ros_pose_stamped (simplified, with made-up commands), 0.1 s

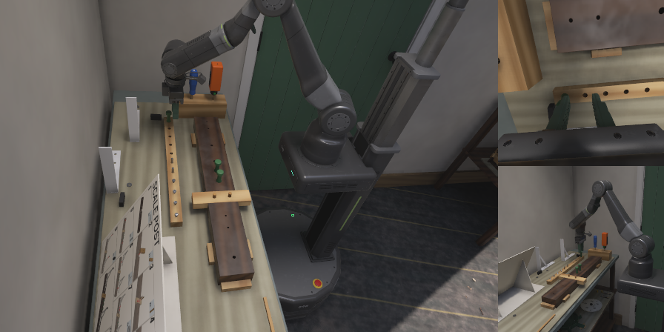R 568 -199 107, 0 0 -100, 0 100 0, 34. Base. Camera 645 829 871, -27 -67 -69, -96 21 17
pose: {position: {x: 0.5679, y: -0.1988, z: 0.1067}, orientation: {x: -0.002, y: -1.000, z: -0.001, w: 0.002}}
gripper: {position: 0.0342}
base: {forward: 0.0000, left: 0.0000, turn_left: 0.000}

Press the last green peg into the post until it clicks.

pose: {position: {x: 0.5846, y: -0.2319, z: 0.1054}, orientation: {x: -0.002, y: -1.000, z: 0.001, w: 0.000}}
base: {forward: -0.0001, left: 0.0001, turn_left: 0.000}
